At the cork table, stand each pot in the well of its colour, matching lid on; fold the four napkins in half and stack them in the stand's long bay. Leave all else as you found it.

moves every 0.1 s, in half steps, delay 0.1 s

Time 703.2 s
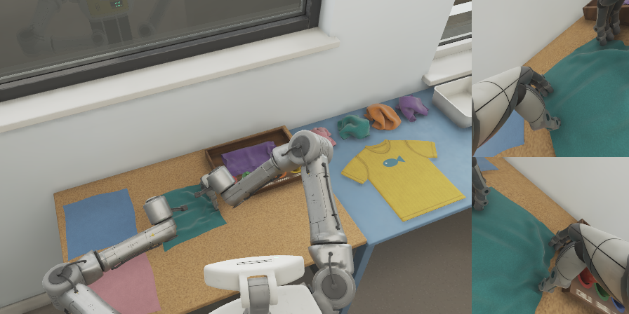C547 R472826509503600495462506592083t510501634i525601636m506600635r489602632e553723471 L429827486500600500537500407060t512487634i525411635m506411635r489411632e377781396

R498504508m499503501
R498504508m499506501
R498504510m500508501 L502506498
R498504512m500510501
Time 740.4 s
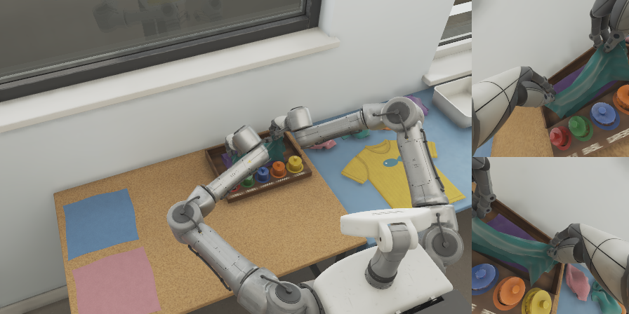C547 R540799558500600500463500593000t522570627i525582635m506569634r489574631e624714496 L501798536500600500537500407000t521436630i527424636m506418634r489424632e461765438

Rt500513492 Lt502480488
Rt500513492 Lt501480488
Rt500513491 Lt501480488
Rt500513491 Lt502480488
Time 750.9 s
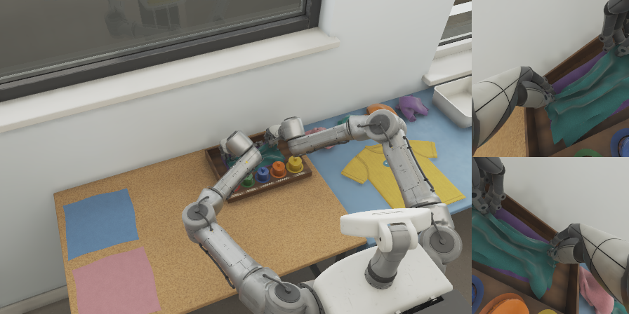C547 R536819567499600500463500593000t522570627i525582635m506569634r489574631e616731501 L494819552500600500537500407000t521437630i526425636m506419634r489425631e471774445

Rt500513492 L498496506t502479488
R500498500t500513492 L498498508t502478487
R500498500500500498500t500513492 L498498508t502479487
Rt500513492 L498498506t502479487
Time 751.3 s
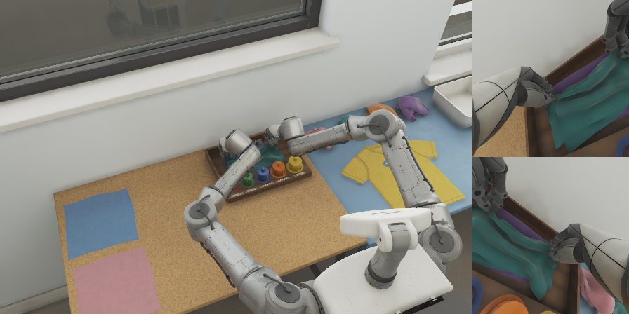C547 R536819567500600500463500593000t522570627i525582635m506569634r489574631e616731501 L493819554500600500537500407000t521437630i526425636m506419634r489425631e472774446

R500498500t500513492 L496498506t502479487
Rt500513491 L498498504t502479487
Rt500513491 L500498502t502479487
R502500498t500513492 L498498500t502479488
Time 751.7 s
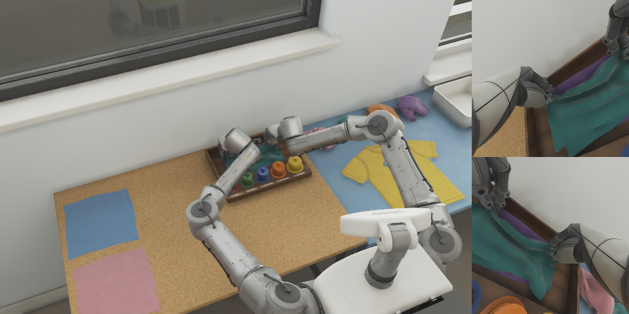C547 R535820568500600500463500593000t522570627i525582635m506569634r489574631e615731501 L493819556500600500537500407000t521437630i526425636m506419634r489425631e473774447

Rt500513492 Lt502478488
Rt500513492 Lt502478487
Rt500513492 Lt502479487
Rt500513492 Lt502479487
Rt500513492 Lt502479487
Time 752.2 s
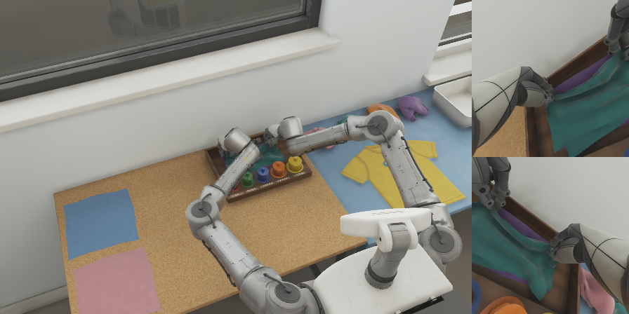C547 R535820568500600500463500593000t522570627i525582635m506569634r489574631e615732501 L492819556500600500537500407000t521437630i526424636m506419634r489425631e474774447

Rt500513492 Lt502479487
Rt500513492 Lt502479487
Rt500513492 Lt502479487
Rt500513492 Lt502479487
Ri499494499m500504502r500506500 Lt502479487
Ri499511500m500511502r500512501 Lt502478487
Rr500512501 Lt502478487
Rm500510500r500512500 Lt502478487
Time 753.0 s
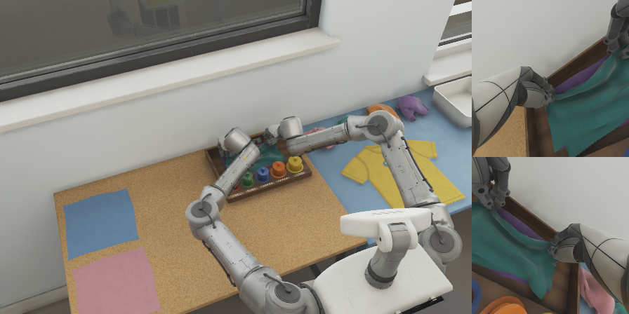C547 R535820568500600500463500593000t524577623i525590636m506577636r489582632e615732501 L492819556500600500537500407000t521437630i526425636m506419634r489425631e474774447

Rm500510500r500510499 Lt502478487
Rm500510500 Lt502478487
Rm500509500 Lt502478487
Lt502478487
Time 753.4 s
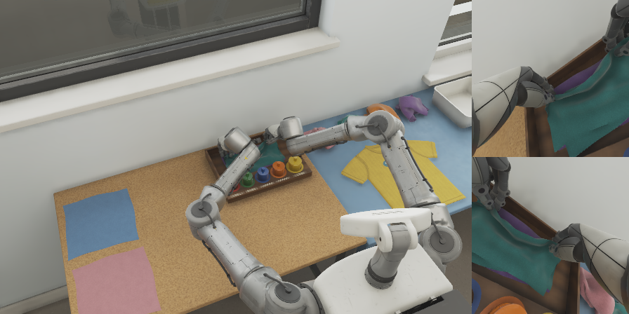C547 R535820568500600500463500593000t525582620i524594635m506589636r489594631e615732501 L492819556500600500537500407000t521437630i526425636m506419634r489425631e474774447

Lt502479487
Lt502479487
Lt502478487
Lt502478487
Lt502478487
Lt502478487
Lt502478487
Lt502478487
Lt502479487
Lt502479487
Lt502478487
Lt502478487
Lt502478487
R500498500 Lt502478487
R498498504 Lt502478487
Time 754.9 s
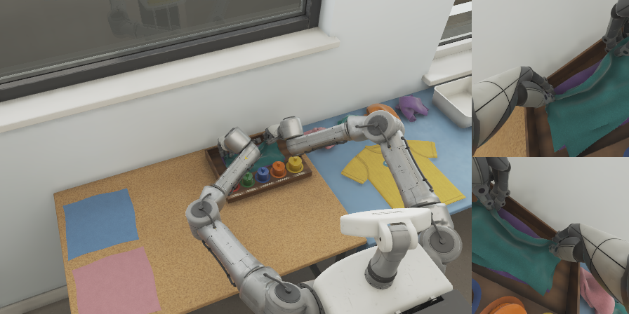C547 R535820568500600500463500593000t525582620i524594635m506593636r489594631e615732501 L492819556500600500537500407000t521437630i526425636m506419634r489425631e474774447

R498498506 Lt502478487
R498498508 Lt502478487
R498498508e482510498 Lt502478487
R496498506 Lt502478487
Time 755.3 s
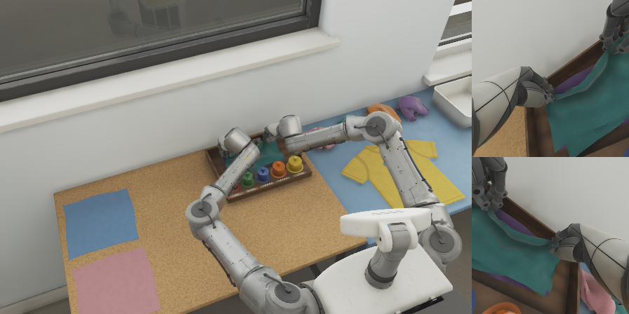C547 R535820570500600500463500593000t525582620i524594635m506593636r489594631e613733501 L492819556500600500537500407000t521437630i526425636m506419634r489425631e474774447

R496496508 Lt502478487
R498498508 Lt502478487
R498498508 Lt502478487
R498498504 Lt502479487
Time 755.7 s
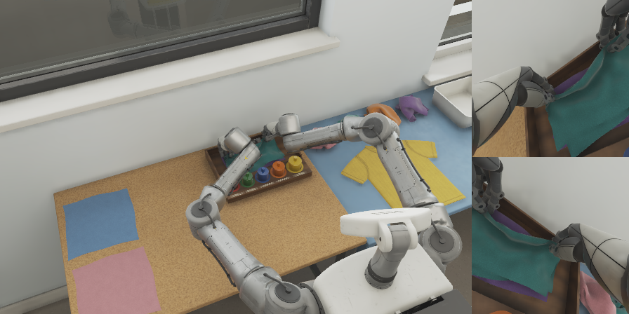C547 R534820572500600500463500593000t525582620i524594635m506593636r489594631e612734500 L492819556500600500537500407000t521437630i526425636m506419634r489425631e474774447

Lt502478487
R500496500 Lt502478487
Lt502479487
Lt502478487
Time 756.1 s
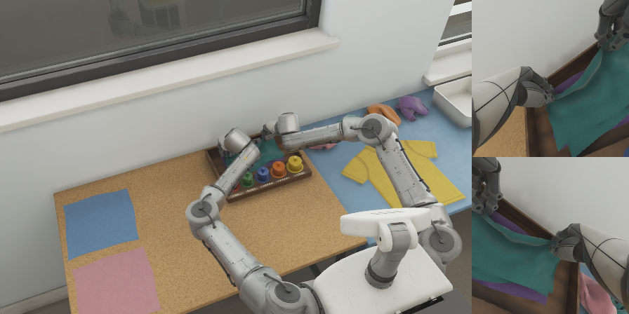C547 R533820573500600500463500593000t525582620i524594635m506593636r489594631e611734500 L492819556500600500537500407000t521437630i526425636m506419634r489425631e474774447

Lt502478487
Lt502478487
Lt502478487
Lt502478487
Lt502478487
Lt502478487
Lt502478487
Lt502478487
Lt502478487
Lt502478487
Lt502478487
Lt502478487
Lt502478487
Lt502478487
Lt502478487
Lt502478487
Lt502478487
Lt502478487
Lt502478487
Lt502478487
Lt502478487
Lt502478487
Lt502478487
Lt502478487
Lt502478487
Lt502478487
Lt502478487
Lt502478487
Lt502478487
Lt502478487
Lt502478487
Lt502478487
Lt502478487
Lt502478487
Lt502478487
Lt502478487
Lt502478487
Lt502478487
Lt502478487
Lt502478487
Lt502478487
Lt502478487
Lt502478487
Lt502478487
Lt502478487
Lt502478487
Lt502478487
Lt502478487
Lt502478487
Lt502478487
Lt502478487
Lt502478487
Lt502478487
Lt502478487
Lt502478487
Lt502478487
Lt502478487
Lt502478487
Rt500498501i501495500m500497500r500496501 Lt502478487
Rt492457514i500478500m500483500r500485500 Lt500486492i497521494m500499500r500498500
Rt488434512m500487500r500487500 Lt495515503i498504498m500493501r500490500
Rt490442507i500491499m500496499r500496500 Lt492543505i499486499m500488501r500483500
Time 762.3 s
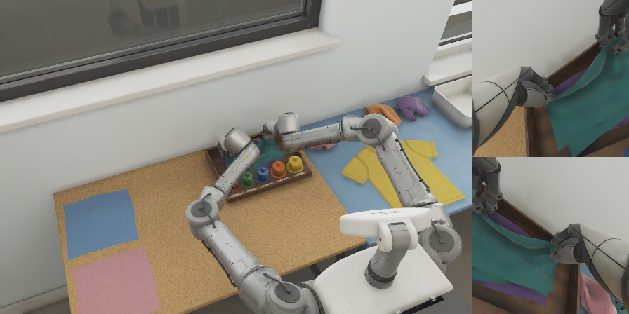C547 R533820573500600500463500593006t520559630i525580636m506583636r489584632e611734500 L492819556500600500537500407000t521438631i526425636m506418634r489423632e474774447

Rt495467501i500509500m500507500r500506500 Lt492547504i499480499m500489501r500485500
Rt498486501i500516500m500510500r500510500 Lt494535500i500480500r500490500
Rt498491501i500516500m500511500r500510500 Lt497521498i500492500
Rt499494500i500510500r500507500
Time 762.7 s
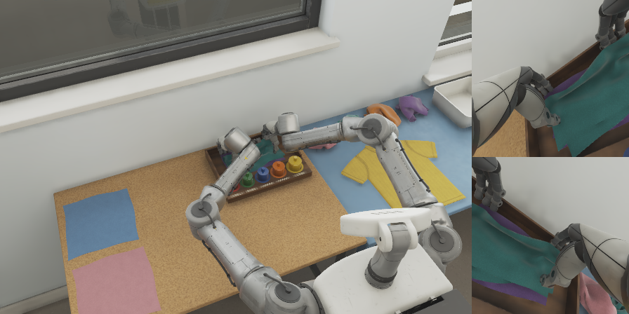C547 R533820573500600500463500593059t512512634i525587635m506589636r489590632e611734500 L492819556500600500537500407063t513485635i525406635m506406635r489406632e474774447

Rr500504500
hold
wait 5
L502496498
R502496496 L502494498
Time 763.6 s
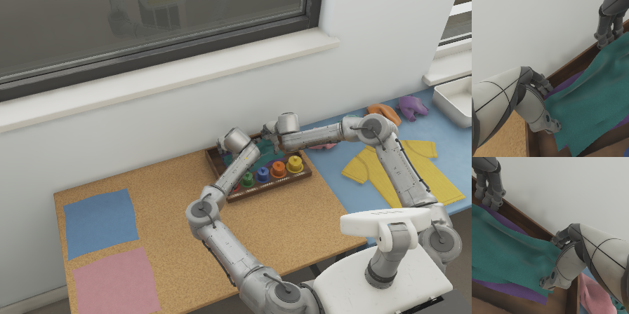C547 R533820573500600500463500593070t512507634i525594636m506594635r489595632e611734500 L492819556500600500537500407071t511493634i525405636m506406635r489405632e474774447

R502492496 L502492498
R502488498 L500490498
R502486498 L500486498
R502482498 L500482498
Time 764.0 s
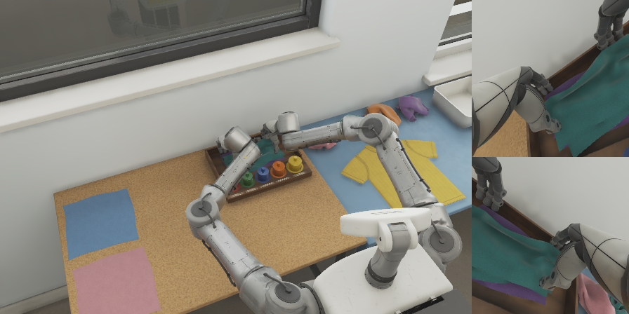C547 R533818573500600500463500593070t512507634i525594636m506594635r489595632e611734500 L492818556500600500537500407071t511493634i525405636m506406635r489405632e474773447

R502478496 L502476496
R502470496 L502470496
R502462498 L502462498
R502456498 L502456498500502500500
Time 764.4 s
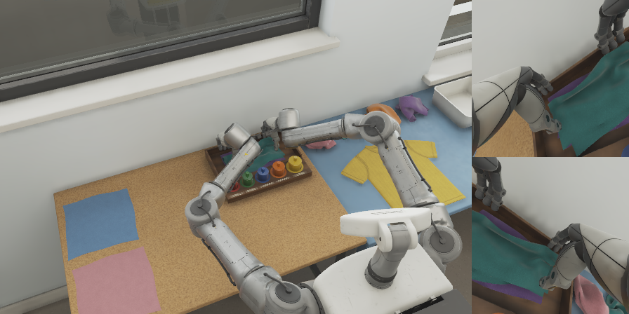C547 R533813573500600500463500593070t512507634i525594636m506594635r489595632e612731500 L492813556500600500537500407071t511493634i525405636m506406635r489405632e473771447

R502452498e494482492 L502452498e504470506
R502452496 L502452498
R500456496 L500456498
R502466498 L500464498
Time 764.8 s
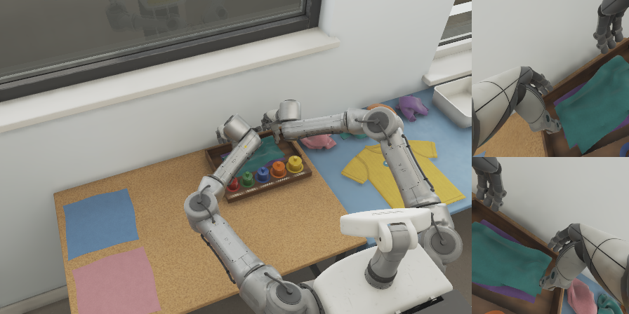C547 R533803573500600500463500593070t512507634i525594636m506594635r489595632e613726498 L492803556500600500537500407071t511493634i525405636m506406635r489405632e473765448

R502476498 L500476498
R502486498 L502486498
R502492498
R502496498
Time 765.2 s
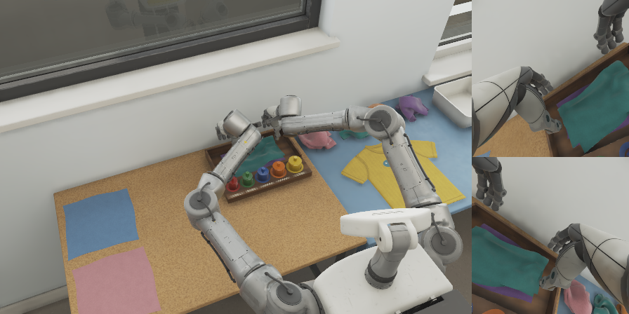C547 R533799573500600500463500593070t512507634i525594636m506594635r489595632e613724498 L492799556500600500537500407071t511493634i525405636m506406635r489405632e473762448

hold
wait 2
B500504500
B499511500
B498518500
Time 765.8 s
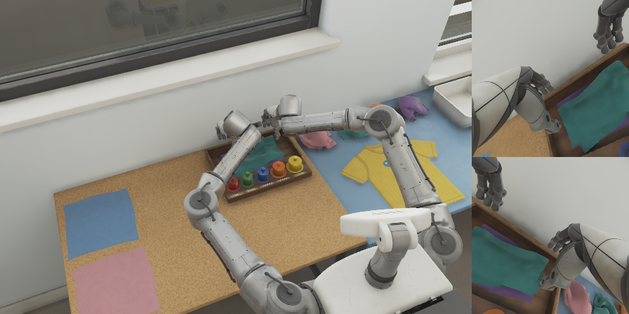C547 R533799573500600500463500593070t512507634i525594636m506594635r489595632e612724497 L492799556500600500537500407071t511493634i525405636m506406635r489405632e471762447

L494496494 B497525500
B496531500
B495538500
B495544500
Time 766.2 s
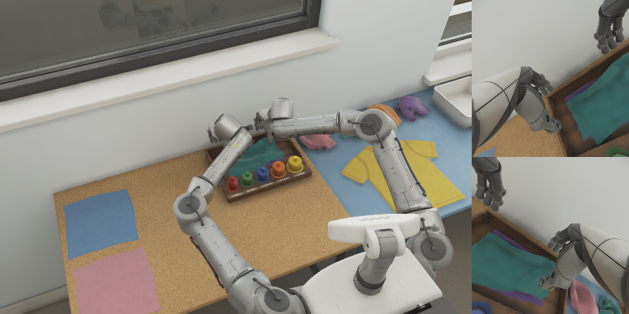C547 R524799568500600500463500593070t512507634i525594636m506594635r489595632e604724493 L483799551500600500537500407071t511493634i525405636m506406635r489405632e463762443

B494550500
B493555501
B493559501
B493563500
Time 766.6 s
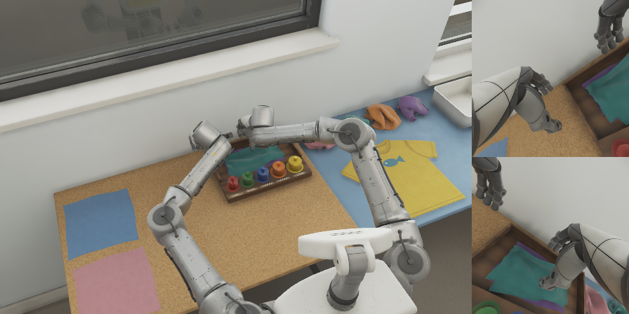C547 R505799558500600500463500593070t512507634i525594636m506594635r489595632e585724483 L464799541500600500537500407071t511493634i525405636m506406635r489405632e445762433

B492566500
B492568501
L500498496 B492570501
B492572500
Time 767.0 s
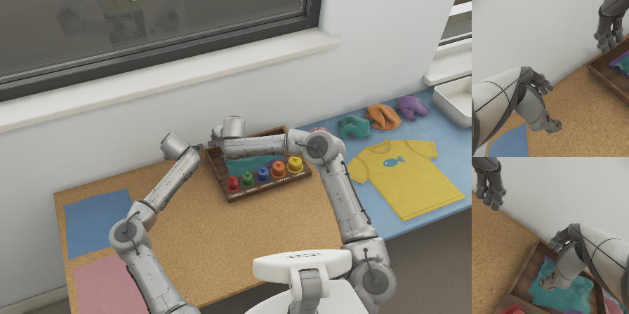C547 R479799544500600500463500593070t512507634i525594636m506594635r489595632e560724469 L438799528500600500537500407071t511493634i525405636m506406635r489405632e419762419

B491572500
B491572501
B492571501
B492568500
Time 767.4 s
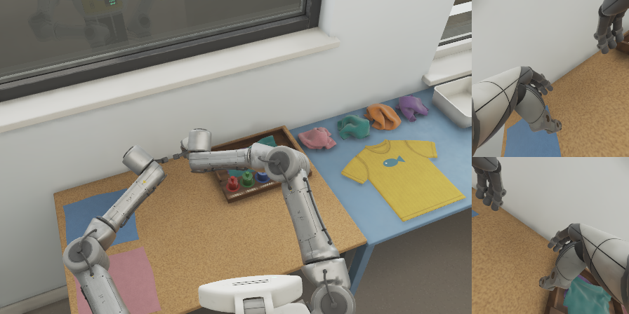C547 R451799529500600500463500593070t512507634i525594636m506594635r489595632e532724454 L410799513500600500537500407071t511493634i525405636m506406635r489405632e391762404

B492566500
B492563501
B493559501
B494554500
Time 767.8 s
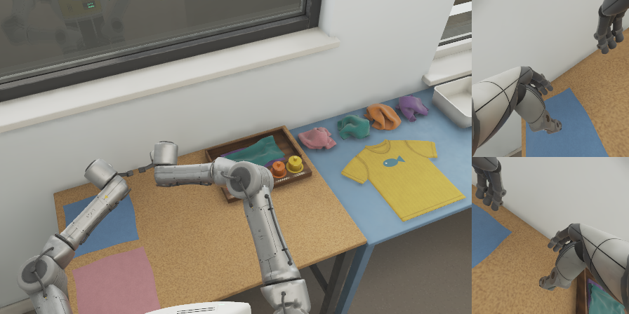C547 R425799516500600500463500593070t512507634i525594636m506594635r489595632e506724441 L384799499500600500537500407071t511493634i525405636m506406635r489405632e366762390

B494549500
B495544500
B496537500
B496531500
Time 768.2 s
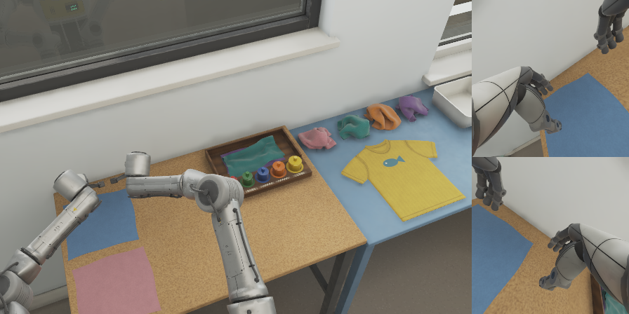C547 R406799505501600500462500593070t512507634i525594636m506594635r489595632e486724431 L365799488500600500537500407071t511493634i525405636m506406635r489405632e346762380

B497525501
B498518500
B499510500
hold
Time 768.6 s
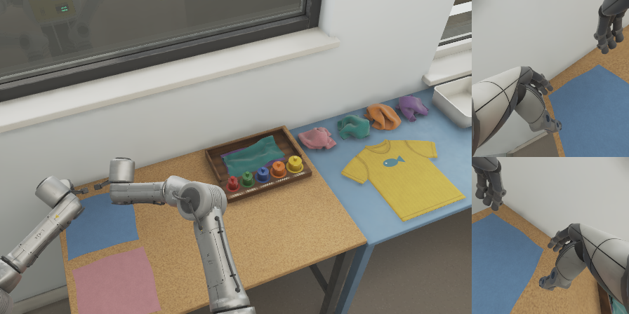C547 R395799500501600500462500593070t512507634i525594636m506594635r489595632e476724425 L354799483500600500537500407071t511493634i525405636m506406635r489405632e336762375

hold
hold
hold
hold
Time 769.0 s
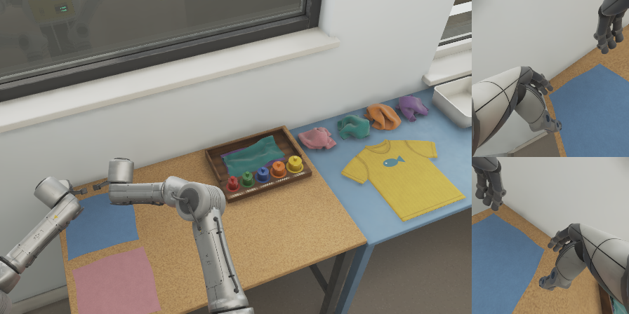C547 R395799500500600500462500593070t512507634i525594636m506594635r489595632e476724425 L354799483500600500537500407071t511493634i525405636m506406635r489405632e336762374

hold
hold
R504498490 L504498490
R507496478 L506496480
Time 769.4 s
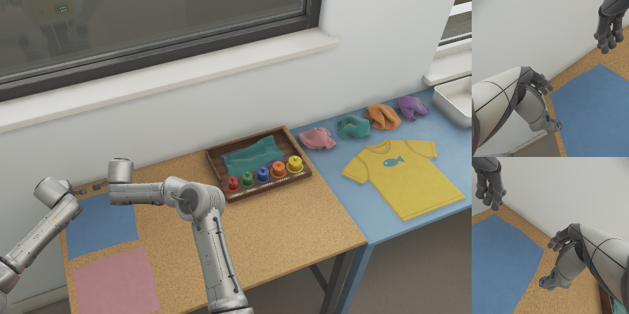C547 R395799500500600500462500593070t512507634i525594636m506594635r489595632e475724425 L354799483500600500537500407071t511493634i525405636m506406635r489405632e336762374

R509494464 L509494466
R511494452 L513494452
R517492440 L517496440
R520494427e528464489 L520494429
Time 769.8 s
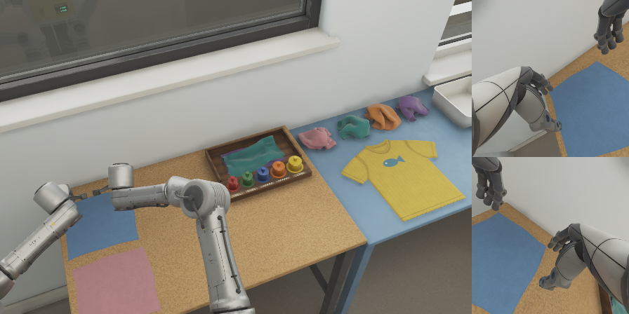C547 R397799493500600500462500593070t512507634i525594636m506594635r489595632e480719424 L356798476500600500537500407071t511493634i525405636m506406635r489405632e330763370

R522494419e528464487 L522494419
R524494415e530468487 L524494415
R526496415498502500500e530474489 L526496415
R526498415e528478491 L526498417
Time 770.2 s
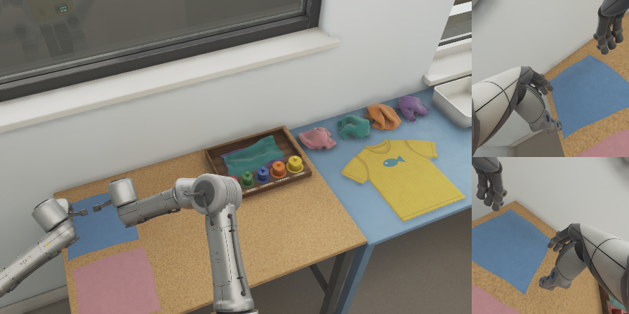C547 R401798477500600501462499593070t512507634i525594636m506594635r489595632e488710421 L360797460500600501537501407071t511493634i525406636m506406635r489405632e321765362

R528500417e528480491 L528502417
R528502417e526484491 L528502419
R530506417e524486493 L530504419e479502472
R532508417e522488493 L532506419e481502476
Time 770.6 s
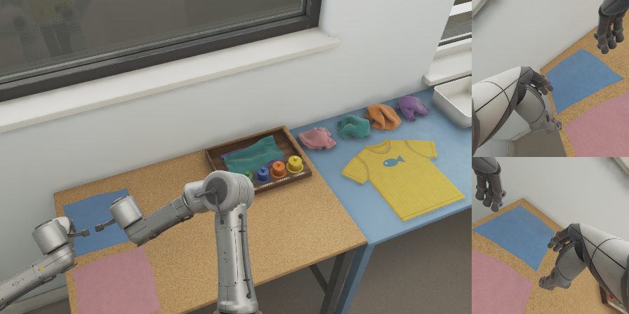C547 R406798459499600501463499593070t512507634i525594636m506594635r489595632e495705419 L365798442500600501537501407071t511493634i525406636m506406635r489405632e314766354

R532508421e518492496 L530506423e485504478
R530508427e516494496 L530508427e490506482
R525506437e510496496 L527506439
R519506450e506498498 L521506449
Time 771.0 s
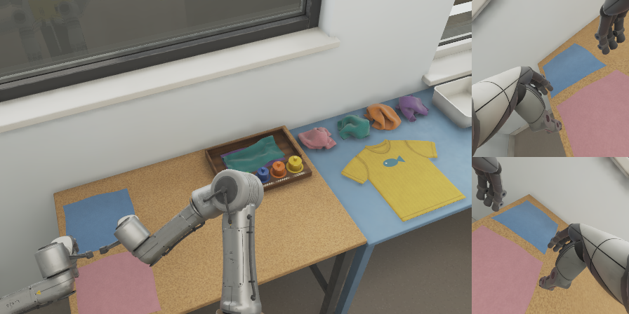C547 R413799442499600501463499593070t512507634i525594636m506594635r489595632e500703417 L372799426500600501537501407071t511493634i525406636m506406635r489405632e311767349

R513504466e502498500 L513502464
R509502478e500498500 L509502478
R506500488 L506500488
R504500494
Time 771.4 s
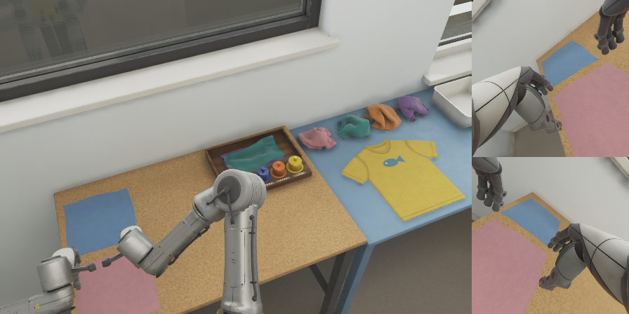C547 R416800434500600500463499593070t512507634i525594636m506594635r489595632e501702417 L375800418500600501537501407071t511493634i525406636m506406635r489405632e310767347

hold
hold
R502504498 L502504498
R504510496 L504510496
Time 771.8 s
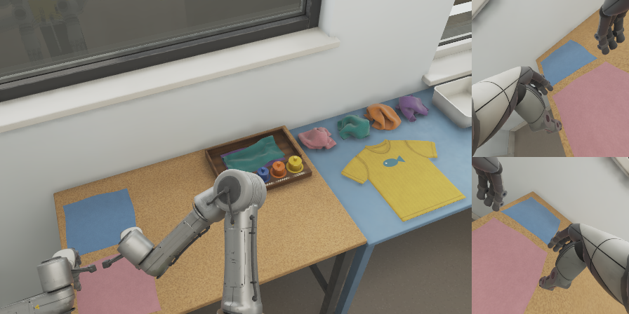C547 R416801433500600500463500593070t512507634i525594636m506594635r489595632e501702416 L375800417500600500537500407071t511493634i525406636m506406635r489405632e310767347

R506518494 L504520492
R506526492 L504526490
R508536488 L504536486
R510544486498498500500 L506542484
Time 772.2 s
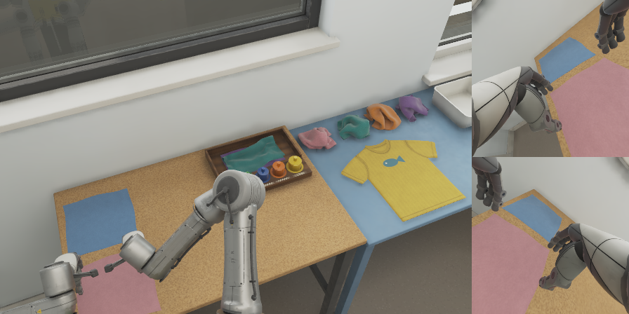C547 R417805432500600500463500593070t512507634i525594636m506594635r489595632e501705418 L376805416500600500537500407071t511493634i525406636m506406635r489405632e310770346

R512548486e490534520 L506548484498500500500
R510550488498500500500 L506550486
R508550490 L506550488
R506548492 L504548490
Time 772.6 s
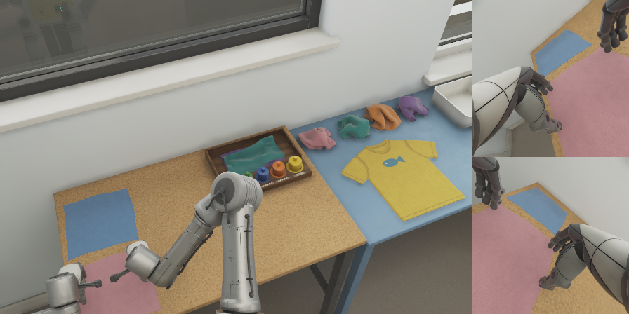C547 R419816429500600499463501593070t512507634i525594636m506594635r489595632e499712423 L376816412500600499537499407071t511493634i525406636m506406635r489405632e309777344

R504540494 L502542494
R502532496 L502532496
R502522496e490518506 L502522496
R502514498 L502514498
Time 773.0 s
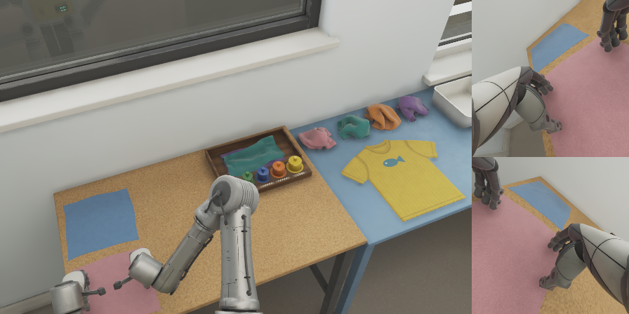C547 R419825429500600499463501593070t512507634i525594636m506594635r489595632e497720426 L377825412500600499537499407071t511493634i525406636m506406635r489405632e310783342

R502506498 L502506498
hold
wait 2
L500500498
R500500500 L500502498
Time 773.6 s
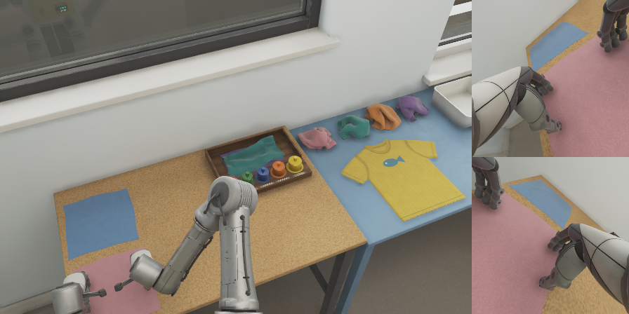C547 R419826428500600499463501593070t512507634i525594636m506594635r489595632e496721427 L377826411500600499537499407071t511493634i525406636m506406635r489405632e310785342

L502504498
R502500498 L502506500
R502500498 L502506500m501499500
R502502500 L502506498
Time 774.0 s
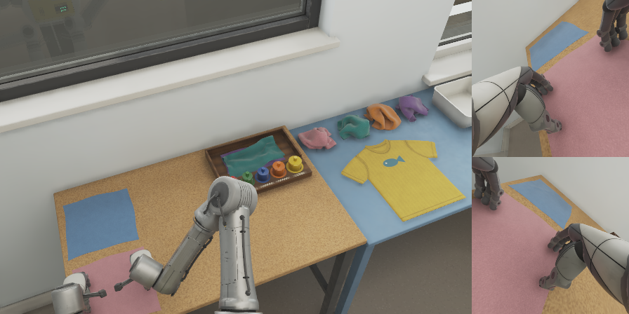C547 R419827428500600499463501593070t512507634i525594636m506594635r489595632e496721427 L377827412500600499537499407071t511493634i525406636m506406635r489405632e310786342

R500502500
R500502500 L502504498i500499500
R502502498
R502502498
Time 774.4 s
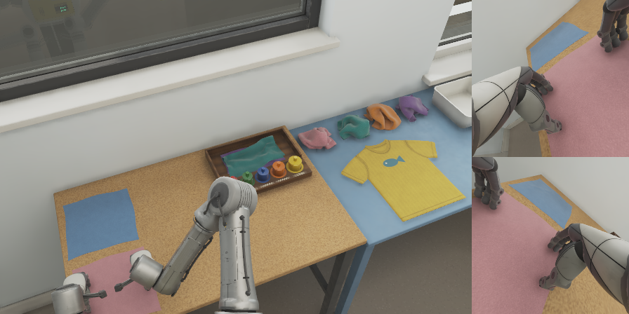C547 R419827429500600499463501593070t512507634i525594636m506594635r489595632e496722427 L377827411500600500538500407071t511493634i525406636m506406635r489405632e310786342

Rm501501500
Lm501498501
Rm501501501
Rt501505500i500497500m500497501r500497500 Lt501496500i500503500m500503501r500503500
Rt501508501i500494500m500493501r500494500 Lt501492500i500507500m500507500r500506500
Rt502511500i500491500m500490500r500491500 Lt502490500i500510500m500510500r500509500
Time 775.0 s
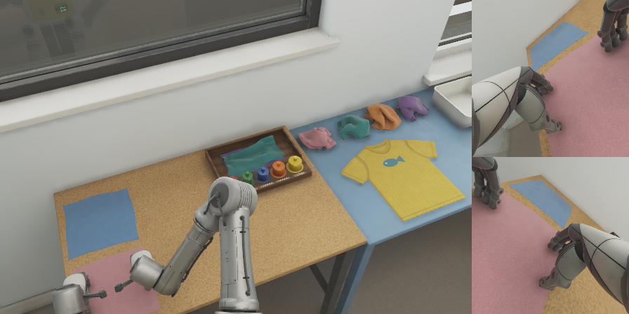C547 R419827428500600499463501593069t512508634i525594636m506594635r489594632e496722427 L377827411500600500538500407070t512493634i525406636m506406635r489406632e310786342

Rt502511500i500490500m500488500r500489500 Lt502489500i500511500m500512500r500510500
Rt502510500i500489500m500501500r500489500 Lt502489500i500512500m500512500r500511500
Rt501509500i500489500r500489500 Lt502490501i500512500m500512500r500511500
Rt501505500i500496500m500501500r500497500 Lt501492501i500499500m500511500r500506500
